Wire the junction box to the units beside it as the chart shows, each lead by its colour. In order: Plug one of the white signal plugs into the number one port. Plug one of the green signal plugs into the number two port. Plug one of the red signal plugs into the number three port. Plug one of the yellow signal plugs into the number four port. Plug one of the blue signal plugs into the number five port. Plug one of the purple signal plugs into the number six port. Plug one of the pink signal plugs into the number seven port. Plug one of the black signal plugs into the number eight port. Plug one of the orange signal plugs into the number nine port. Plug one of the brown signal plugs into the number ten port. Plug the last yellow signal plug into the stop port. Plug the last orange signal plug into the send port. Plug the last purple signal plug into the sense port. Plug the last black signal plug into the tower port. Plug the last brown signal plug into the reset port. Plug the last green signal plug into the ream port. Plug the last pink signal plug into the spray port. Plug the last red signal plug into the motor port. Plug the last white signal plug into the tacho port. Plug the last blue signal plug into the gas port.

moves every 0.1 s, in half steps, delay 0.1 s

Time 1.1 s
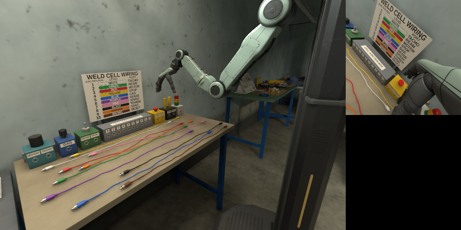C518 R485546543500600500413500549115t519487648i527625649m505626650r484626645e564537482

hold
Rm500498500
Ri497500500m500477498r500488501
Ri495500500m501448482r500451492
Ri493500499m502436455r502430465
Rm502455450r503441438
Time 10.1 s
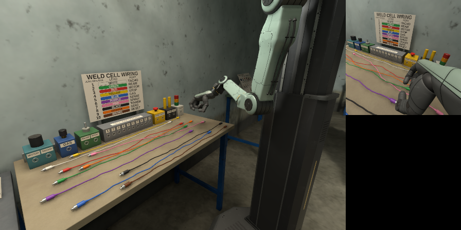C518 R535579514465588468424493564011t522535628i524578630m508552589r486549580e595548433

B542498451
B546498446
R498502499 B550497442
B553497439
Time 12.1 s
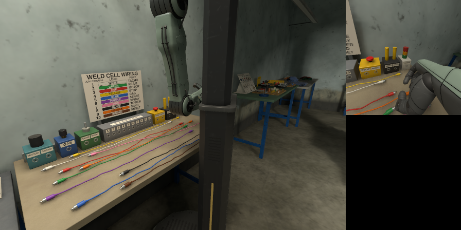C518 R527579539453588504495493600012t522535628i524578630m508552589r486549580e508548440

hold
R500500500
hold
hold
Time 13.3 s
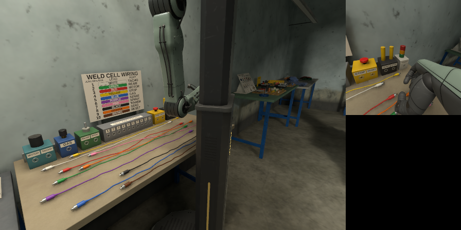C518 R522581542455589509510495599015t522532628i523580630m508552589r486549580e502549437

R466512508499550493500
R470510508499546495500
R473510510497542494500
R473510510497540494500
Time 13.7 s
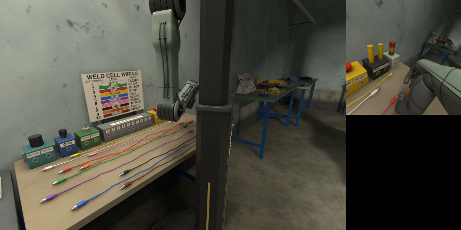C518 R515584544466592521545496589016t522532628i523581631m508552589r486549580e494549425

R473510507498540496500
R471510506498538496500
R473510507496538495500
R473512510495540497500
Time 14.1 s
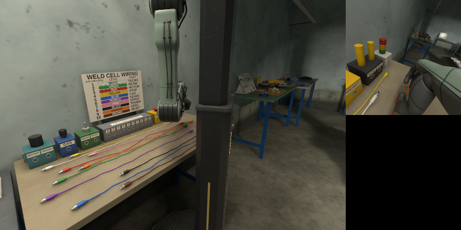C518 R509587546477593528570496572016t522532628i523581631m508552589r486549580e495549421

R472514512494544499500
R470514513492548498500
R465514512492552498500
R463516513491554500500
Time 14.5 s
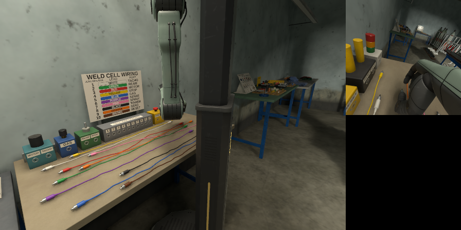C518 R503590548489595530590497543016t522532628i523581631m508552589r486549580e496549428

R463518513488556500500
R464520514488556500500
R464526514489556503500
R464532514490554506500
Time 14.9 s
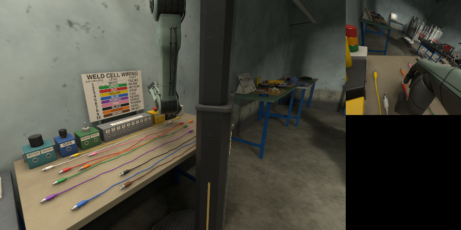C518 R495594551501597526600498502016t522532628i523581631m508552589r486549580e491547447

R465536512491546504500
R472544509494528503500
R483542506496510502500
R492522502
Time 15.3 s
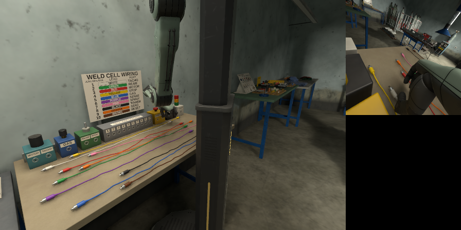C518 R489603553506598521596499474016t522532628i523581631m508552589r486549580e483542464

R498504499499500502500
hold
hold
R505510515495500501500
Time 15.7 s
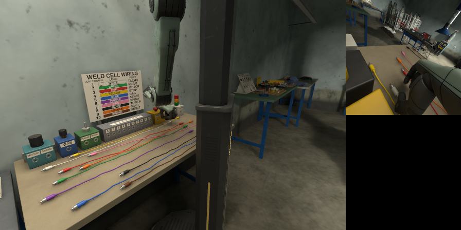C518 R488604553506598520596500473016t522532628i523581631m508552589r486549580e483541465

R509520524492502502500
R509530521491502504500
R506538513494502503500
R503536506
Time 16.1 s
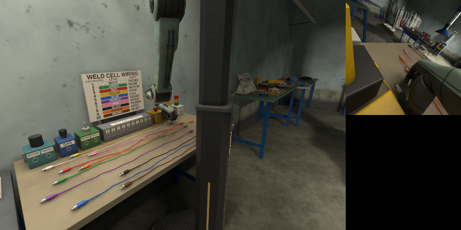C518 R490610557504599514596500472016t522532628i523581631m508552589r486549580e482539472

R500530500
R499516497500500500500
R501508498
hold
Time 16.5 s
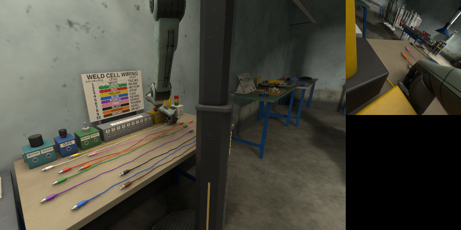C518 R490614558504599514596500472015t523532627i523581631m508552589r486549580e482537475

Rt500499502
Rt500499502
R502506497498500499500t500502502i500496500
Rt500504501i500495500
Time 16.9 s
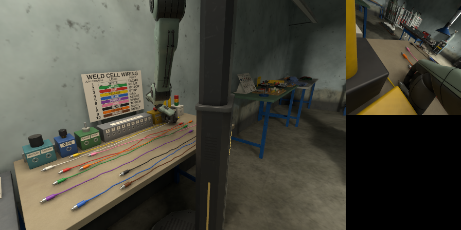C518 R490614558503599514596501472015t522533628i523581631m508552589r486549580e482537475

R501508498i501495500
Rt500499501i501495500
Ri500495500
Rt500498501i500495500
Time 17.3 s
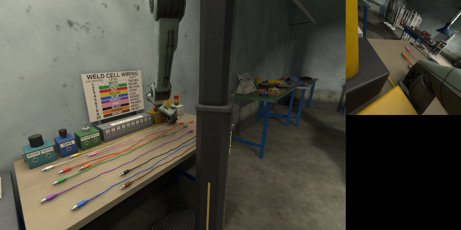C518 R490614558503599514596501472010t522534628i524574631m508552589r486549580e482537475

Ri500495500
Ri501495500
Ri501495500
Ri500495500
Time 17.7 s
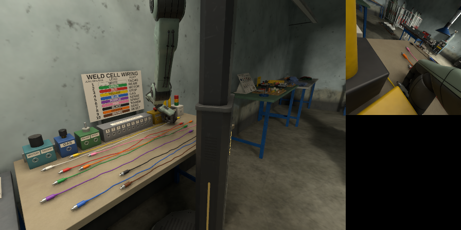C518 R490614558503599514596501472008t522533628i525568631m508552589r486549580e482537475

Rt500503500i500497498
Rt501510498i502492495m500500497r500500497
Rt502516495i503487491m500500496r500500496
Rt502516494i503486492m500500496
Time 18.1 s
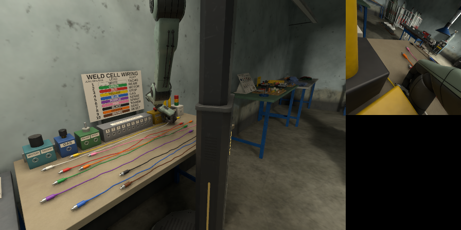C518 R490614558503599514596501472003t522536627i525565630m508552588r486549578e482537475

Rt502515494i503485492m500500496r500500497
Rt502515494m500500496r500500497
Rt502516493i503484490m500500496r500500497
Ri503483490m500500496r500501497
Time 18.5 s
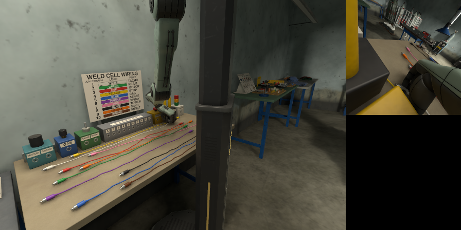C518 R490614558503599514596501472001t522538628i525565630m508553582r487549574e481537475

Rm500500496r500501497
hold
R500500500500500500500t502517493m500501497r500501497
hold
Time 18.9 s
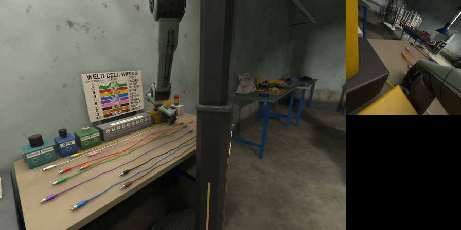C518 R490614558503599514596501472001t522538628i526564631m508553578r486550570e482537475

Ri503482489m500501498r500501498
R500502500
R500500500
Rt503518492r500501499
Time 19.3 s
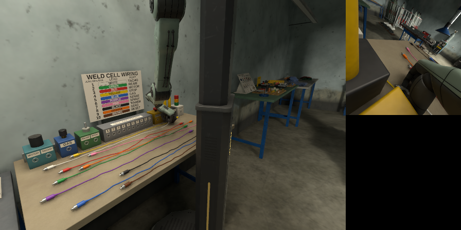C518 R490614558503599514596501472001t521538628i525564632m508554576r486551568e482537475

hold
hold
hold
R500500500
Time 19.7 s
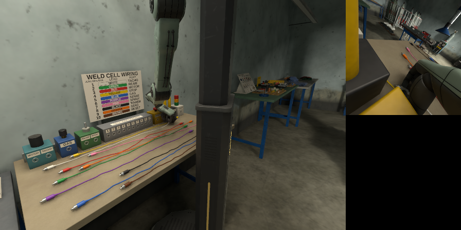C518 R490614558503599514596501472001t521538629i525564632m508554576r486552567e482537475

hold
hold
hold
hold
Rt503512495i502491493m500499503r500498504
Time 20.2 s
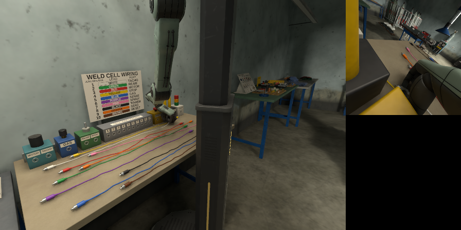C518 R490614558503599514596501472001t521538629i525564632m508554576r486552567e482537475

Rt502503498i500504497m500499509r500496508
Rt502498500i499512499m500498510r500498507
Ri499512499m500500510r500499507
Rt501497501i499510500r500500506
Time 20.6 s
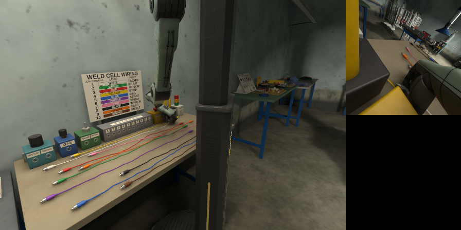C518 R490614558503599514596501472005t522538628i524572630m508552585r486549575e482537475

Rt500499501i499503500
Ri500499500
hold
hold
